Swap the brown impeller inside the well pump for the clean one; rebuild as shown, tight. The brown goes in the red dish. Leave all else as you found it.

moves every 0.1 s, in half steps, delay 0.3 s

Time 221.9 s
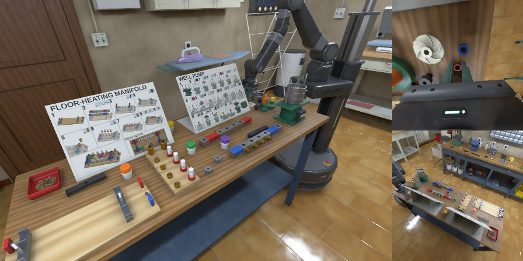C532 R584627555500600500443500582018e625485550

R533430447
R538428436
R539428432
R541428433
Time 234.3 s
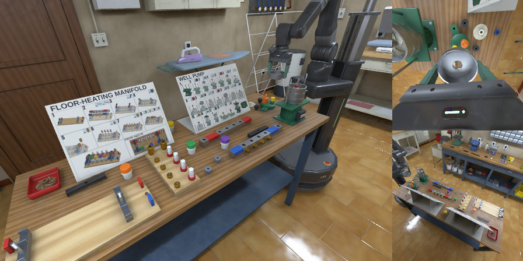C532 R614577522499600501439499579088e674455550

R527462405498504499500
R527472405498504499500
R524486418500504500500
R519498434
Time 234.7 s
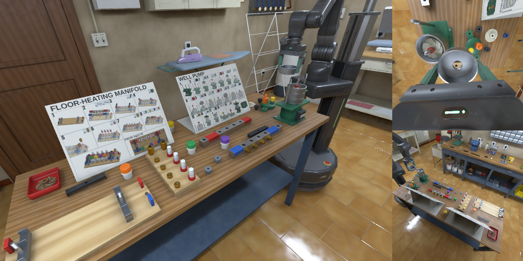C532 R619567504500600501441500581088e680454547

R512514461497502500500
R506524482
R502518497
hold
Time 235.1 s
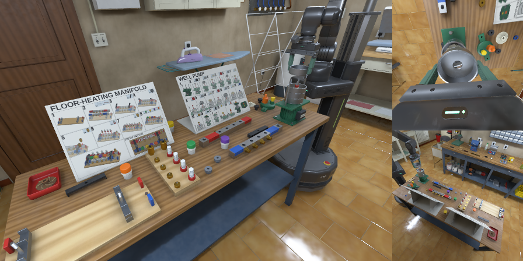C532 R624564485500600501443499582088e681456540

hold
hold
hold
hold
R499498504
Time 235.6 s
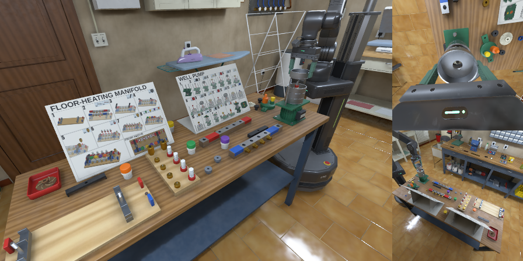C532 R625567484500600500443500582088e680457537

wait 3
R502500504
R502504504
R502518504
R500530503
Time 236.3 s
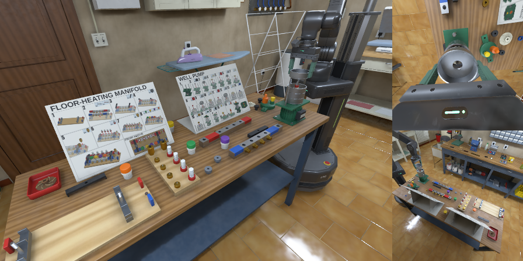C532 R625567484500600500443500582088e680457537

R500536500
R502536501
R502532504
R500522503
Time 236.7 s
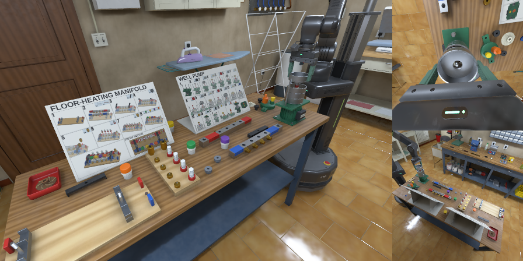C532 R625573484500600500443500582088e679458536

R500510503
hold
hold
hold
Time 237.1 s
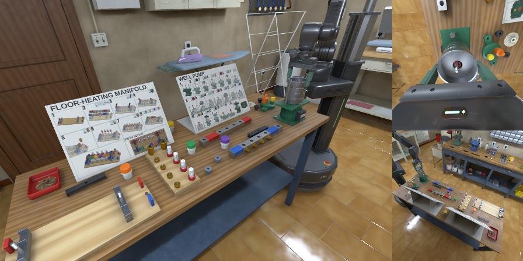C532 R625578484500600500443500582088e676460532

R502502501
hold
R500502500
hold
R502502501500498500500
hold
R502502501498498499500
R503502502
hold
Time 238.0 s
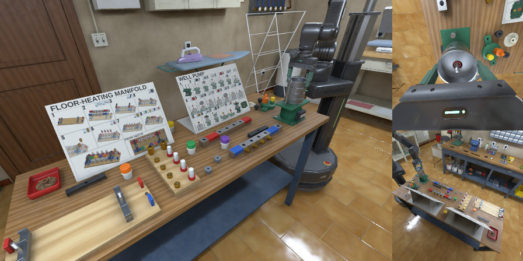C532 R625578484499600501443499582088e676460532

R502502504500502500500
hold
R502502504498502499500
R502502504498504499500
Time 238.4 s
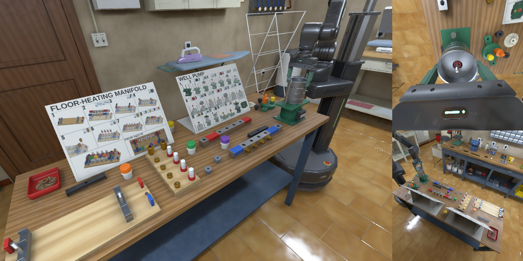C532 R625578484500600500442500582088e676460532

R499502504
hold
R499502502
hold
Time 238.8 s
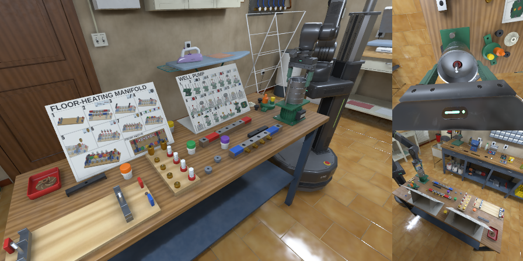C532 R625578484500600500444500583088e676460532

R502502501500498500500
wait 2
R500502500
R498502499
R501502498498498499500
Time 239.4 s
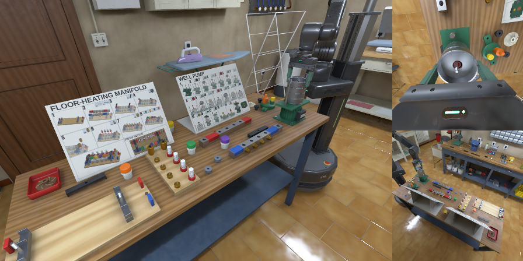C532 R625578484500600501444499583088e676460532

hold
R504502501498498499500
R504502501498498499500
R505502504
R504498505
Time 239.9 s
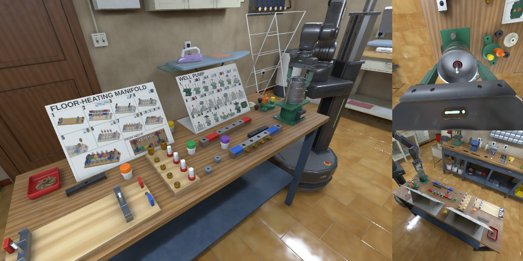C532 R625578484499600501443499582088e676460532

R502496507
R501496506500502500500
R500496507500504500500
R498498506
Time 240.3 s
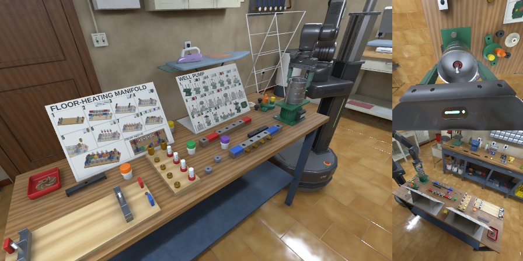C532 R625579484500600500442500582088e676460532

R498498503500502500500
R497498500
R497498500
R498498499
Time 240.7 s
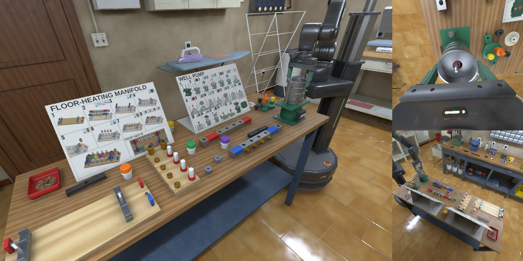C532 R625579485500600500444500583088e676459532

R502498501500498500500
R504498501
R503496502499498502500
hold
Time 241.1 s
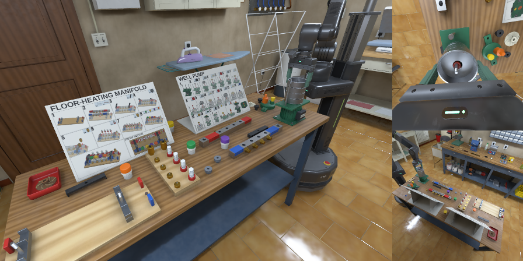C532 R624579484500600500444500583088e676460532

hold
hold
R500500503
R500502503
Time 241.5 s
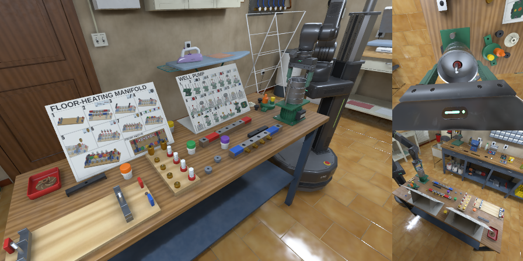C532 R625579484500600500443500582088e676460532

hold
hold
R500500503500500500519
hold
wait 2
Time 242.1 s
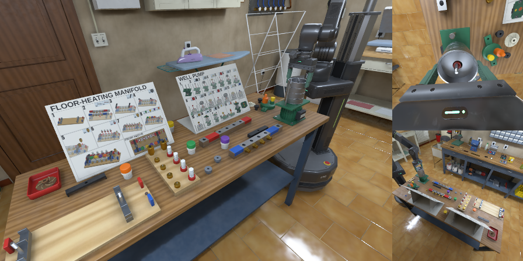C532 R624579484500600500443500582088e676460532

R503494502
R503470502
R500446503
R499434504
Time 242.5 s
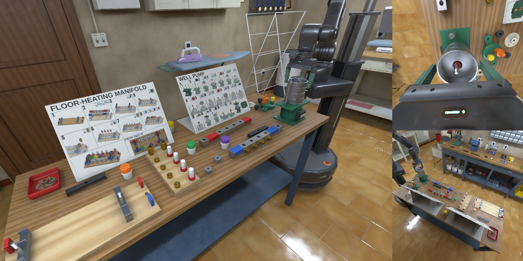C532 R624579484500600500443500582107e676460532

R494436511500500500460
R481458528500500500460
R465482546500500500460
R449496567
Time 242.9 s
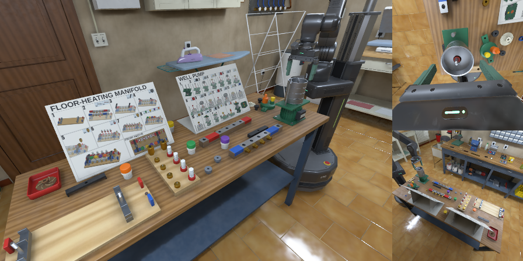C532 R624568485500600500443500582107e679457536

R441504581
R438518586500500500460
R437532583500500500468
R441548578
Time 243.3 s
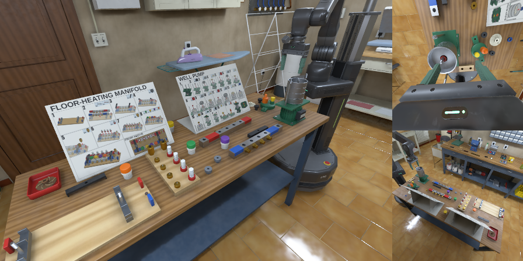C532 R617564493500600500443500582086e678455542

R447560573
R455574564
R458582556
R461588551
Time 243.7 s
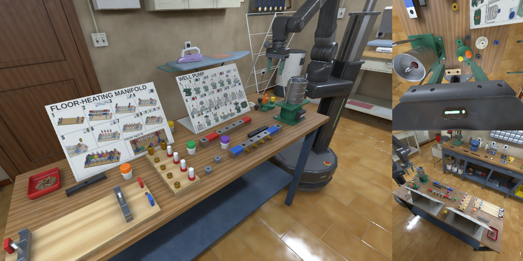C532 R602573513501600499443501582052e670457545

R464590551
R466590549
R467588548
R469584544
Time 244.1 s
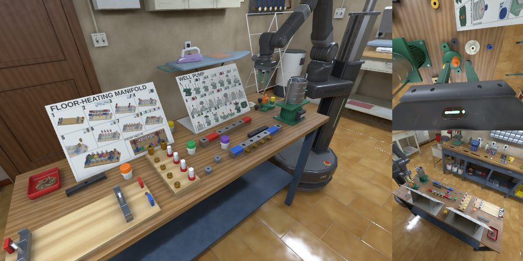C532 R593591525501600499443501582035e656464543

R473576540
R482560527
R493542512
R500520503
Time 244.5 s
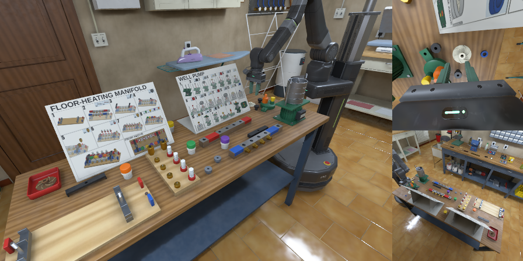C532 R586610535501600500443501582035e640474542

hold
hold
R500498500
hold
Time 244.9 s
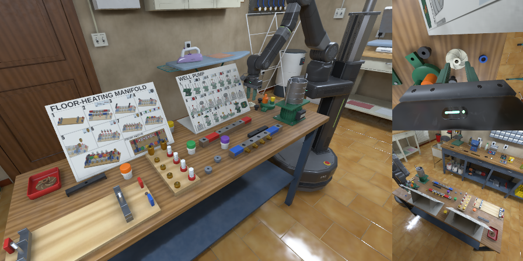C532 R584618537500600500443500582035e633481541

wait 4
R503498500
hold
hold
hold
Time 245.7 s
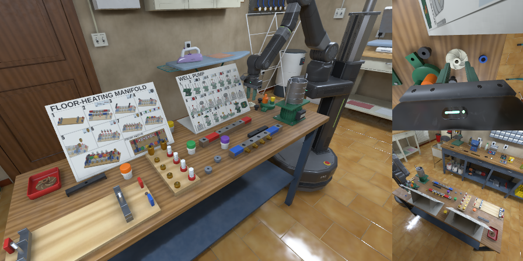C532 R584618537500600500443500582035e633481541

R501516498
R502532497
R504532498
R503522500
R503514500
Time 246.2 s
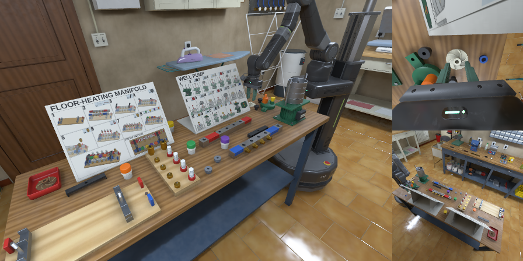C532 R584619537500600500443500582035e632482541

R502508501
hold
hold
R502498501500500500465
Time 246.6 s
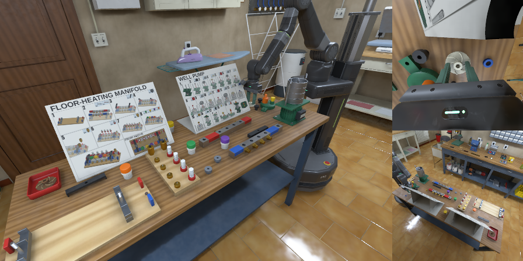C532 R584625536500600500443500582035e629485539

hold
hold
hold
hold
hold
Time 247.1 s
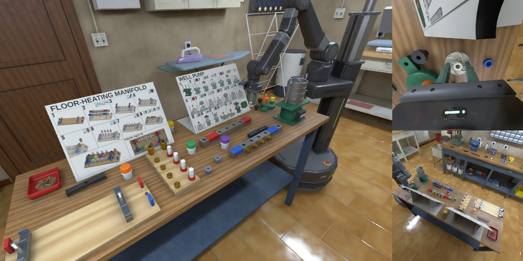C532 R584626537500600500443500582034e629486539

R500494500
R501470498
R504440498
R509414494
R512398487
